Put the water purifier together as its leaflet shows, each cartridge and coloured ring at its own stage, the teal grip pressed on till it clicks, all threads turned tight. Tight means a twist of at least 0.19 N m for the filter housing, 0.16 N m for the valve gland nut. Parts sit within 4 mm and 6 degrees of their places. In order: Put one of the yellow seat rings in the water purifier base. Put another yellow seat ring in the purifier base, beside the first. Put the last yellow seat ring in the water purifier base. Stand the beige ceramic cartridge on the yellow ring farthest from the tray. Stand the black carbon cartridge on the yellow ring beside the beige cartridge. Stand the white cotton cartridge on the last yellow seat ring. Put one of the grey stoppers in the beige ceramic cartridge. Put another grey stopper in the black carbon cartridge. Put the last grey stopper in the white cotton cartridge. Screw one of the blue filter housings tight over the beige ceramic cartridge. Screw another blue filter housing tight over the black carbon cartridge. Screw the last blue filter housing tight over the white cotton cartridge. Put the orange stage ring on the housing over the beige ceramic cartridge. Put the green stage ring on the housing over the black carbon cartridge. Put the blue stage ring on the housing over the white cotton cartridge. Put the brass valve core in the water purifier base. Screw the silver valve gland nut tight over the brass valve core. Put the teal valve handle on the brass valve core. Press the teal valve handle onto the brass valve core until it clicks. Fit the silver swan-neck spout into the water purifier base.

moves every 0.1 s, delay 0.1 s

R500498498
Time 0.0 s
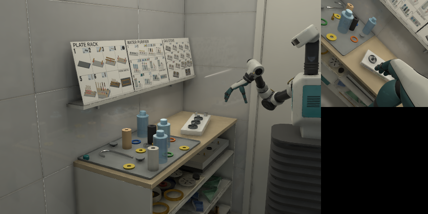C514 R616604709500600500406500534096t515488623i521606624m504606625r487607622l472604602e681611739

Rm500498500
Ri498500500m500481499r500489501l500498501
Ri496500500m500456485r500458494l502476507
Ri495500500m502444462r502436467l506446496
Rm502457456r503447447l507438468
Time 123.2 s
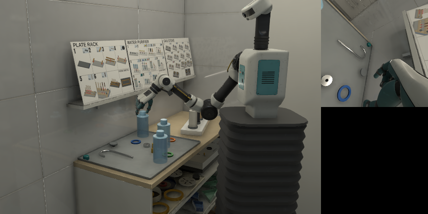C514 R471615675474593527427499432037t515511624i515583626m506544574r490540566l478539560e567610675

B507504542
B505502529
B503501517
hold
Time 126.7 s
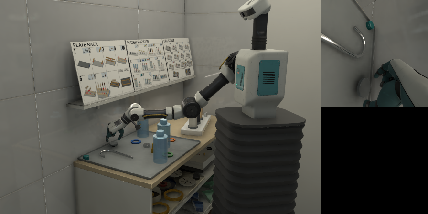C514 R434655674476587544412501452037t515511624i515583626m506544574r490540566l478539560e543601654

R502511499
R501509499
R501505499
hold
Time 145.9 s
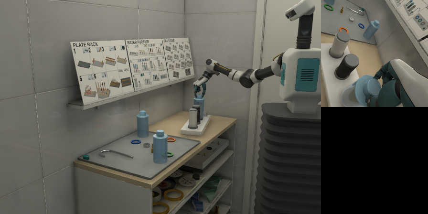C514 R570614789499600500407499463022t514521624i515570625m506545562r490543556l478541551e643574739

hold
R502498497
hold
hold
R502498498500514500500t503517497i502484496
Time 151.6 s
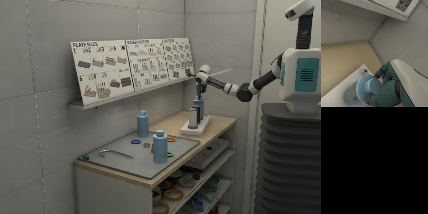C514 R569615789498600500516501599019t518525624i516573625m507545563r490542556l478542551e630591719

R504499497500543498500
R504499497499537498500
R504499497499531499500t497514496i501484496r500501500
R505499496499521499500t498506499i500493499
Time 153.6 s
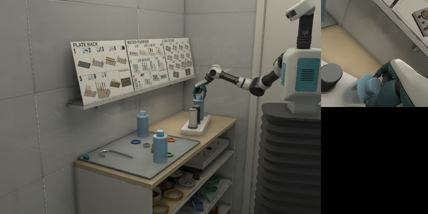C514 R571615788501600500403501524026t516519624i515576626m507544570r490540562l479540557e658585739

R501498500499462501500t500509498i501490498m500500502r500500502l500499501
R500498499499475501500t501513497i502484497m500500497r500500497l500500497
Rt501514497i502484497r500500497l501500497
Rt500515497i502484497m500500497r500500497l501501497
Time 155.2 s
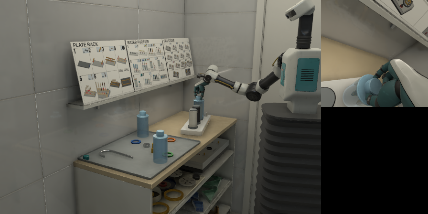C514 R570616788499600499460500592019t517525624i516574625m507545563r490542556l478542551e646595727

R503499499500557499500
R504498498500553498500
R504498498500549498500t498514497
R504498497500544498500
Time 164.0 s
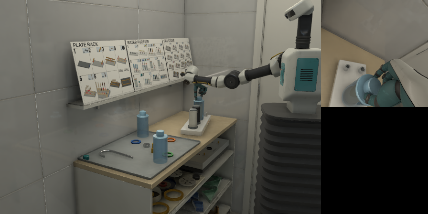C514 R570617788500600500568500573022t520523625i517575625m507545563r490542556l478541551e614574715

R503499498499475500500
R502499499500466500500
R501499499500460500500i500497500
R501499499500454500500t500499500i500497500m500500501l500500501
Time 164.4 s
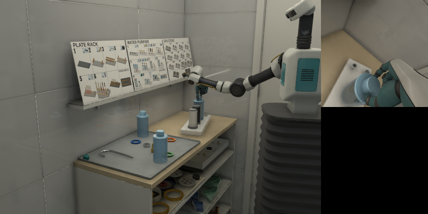C514 R571617788500600500531500595024t518522625i517577625m507545563r490542556l478541551e626589717

R501498499500448501500t500498500r500500501
R501498498500444501500
R501497498500443501500t500498500
R500497497500443501500i500497500
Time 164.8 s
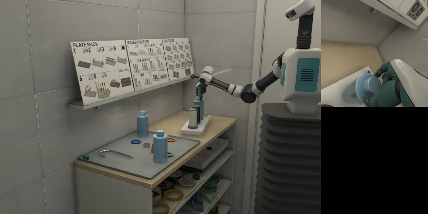C514 R571617789500600500459500591025t518521625i516577626m507545564r490542557l478541552e646595727

R500498497499443501500
R500498498499445500500i500495500
R501497499499449501500i501495499
R501497499499453501500t497504500i499498500m499499511r500499509l501498508
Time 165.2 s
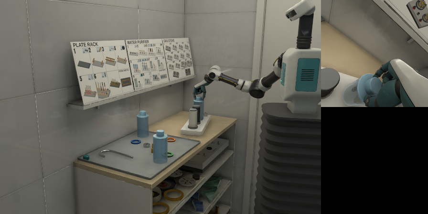C514 R570617788501600500408501538025t518520625i516575626m507545564r490542557l478541552e658588738

R502497499499457501500t497504499i499496499m499499510l501498507
R501498499499462501500t498510498i500490498m500499506r500500505l501499504
R501498499500476501500t501514497i502484497m500500497r500501498l500501498
R501498499500489501500t500514497i502483497m500500497r500500497l501500497
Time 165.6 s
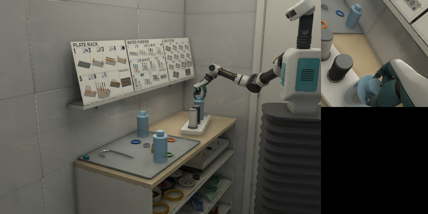C514 R570617788500600500401500489020t516524624i515573625m506544571r490541564l479540558e652581740

Rt500516496i502484497m500500497r500500497l501500498
Rt500517496i502484496m500500497r500500497l501501498
Rl500500498
Rt500516496m500500497r500500497l500500498
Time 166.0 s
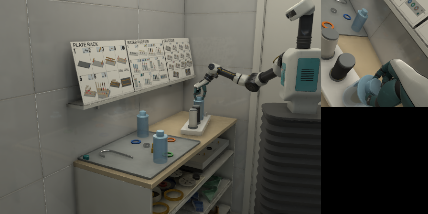C514 R571617788500600500401500487019t516525624i516573625m506544567r490541560l479540554e652581740

Rm500500497r500501497l500500498
R501498499
hold
Rm500501498r500501498l500501498
hold
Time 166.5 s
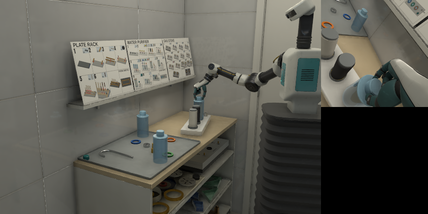C514 R571617788500600500401500487019t516525624i516573625m506544563r490542556l478541551e652581740

hold
R501498499500514500500
R500498499500529500500
R501498499500540500500
R501498499500543500500
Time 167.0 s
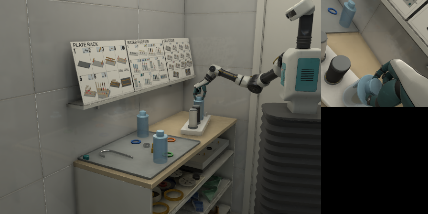C514 R570617788500600500402500518019t515525624i516573625m506545563r490542556l478541551e658585739

R501499499500548500500
R501499499500552500500
R502499500500556500500
R502498500500557499500
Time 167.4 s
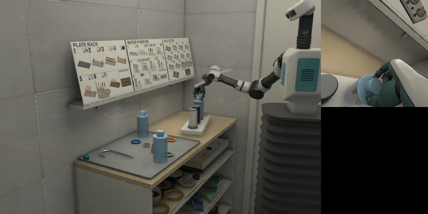C514 R570617788499600499437500577019t515525624i517573625m506545563r490542556l478541551e653594731

R503498500500557498500t502515496r499501500
R503499499501558498500
R504499499501555498500
R504498498500551499500
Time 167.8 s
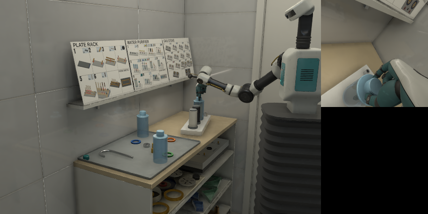C514 R570617789499600500509501600019t518525624i517573625m506545563r490543556l478541551e632593719

R504498498500546499500
R504498498500539499500
R504498497500532499500t497516496
R504498497500525499500t498510498i500489498
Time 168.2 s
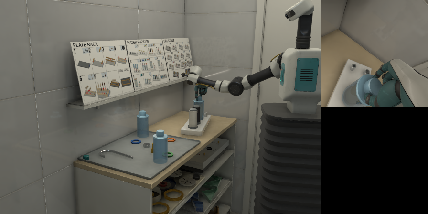C514 R569617789499600500560501580019t519525624i517573625m506545563r490543556l478541551e617579716

R504498497499515499500t500502500i500498500
R504498496499503499500t500499500i500502500
R504499496499490500500t500498500i500503500
R503499497500480500500
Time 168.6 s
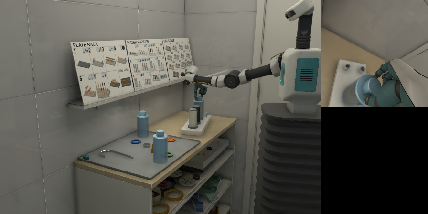C514 R570617789500600500566500575023t520522624i517575625m506545563r490543556l478541551e615575716

R502499498500472500500
R501498499500464500500i500498500
R501499499500457500500t499499500m500500501
R501498499500451500500i500497500
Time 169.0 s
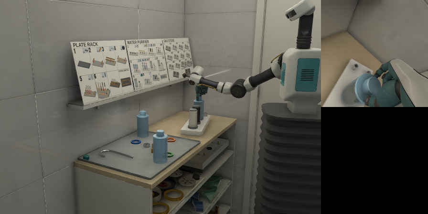C514 R570617789500600500525500597023t519522624i517575625m506545563r490543556l478541551e628590718

R501498498500447500500
R501498498500443501500i500497500
R501498498500442501500
R501498498499443501500
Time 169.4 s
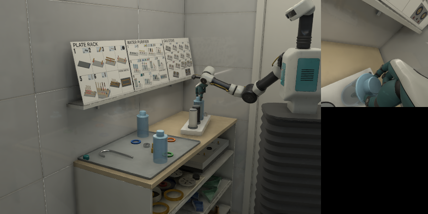C514 R571617789500600500452500588024t518521624i516576626m506545564r490543556l478541551e648595728

R500497498499443500500i501496499
R500497497499447501500i501495499
R501497498499451501500i501494499
R502498499499455501500t497501500i499498500m500499511r500497510l501498509
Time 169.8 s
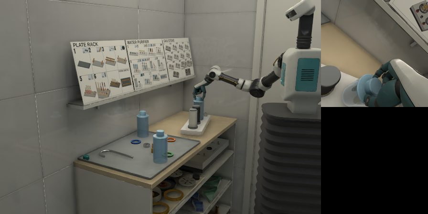C514 R570617788501600501405501532024t518521624i516575625m506545564r490543556l478541551e658587738

R501498500499459501500t497506499i499494499m500499509r500497509l501498508
R501498499499467501500t498512497i500489498m500500505r500499505l500499504
R501498498499481501500t500516496i501484497m500500497r500500497l500500498
Ri502485497m500500497r500500497
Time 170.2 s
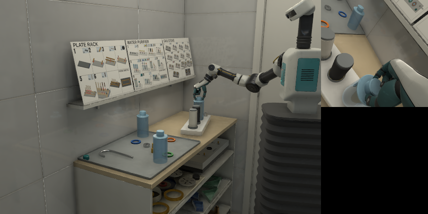C514 R570617788500600500401500487020t516524624i515573625m506544571r490541563l478540557e652581740

Rt500516497i502484497m500500497r500500497l501501498
Rm500500497r500501497l501501498
R501498499500501500500t500518496i502483496m500500497l501501498
R501498499500511499500t502527491i504473492m500500497r500501497l500500498
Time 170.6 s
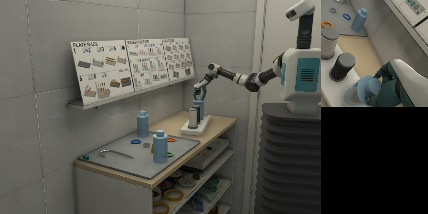C514 R570617788500600499401500487019t516524624i515573625m506544567r490541559l479540554e652581740

R501498499500525500500m500500497l500500498
R501498499501537500500r500501498l500501498
R501498499501543500500t502526492m500501498
R501499499500547500500t502525492i502475492r500501499l500501499
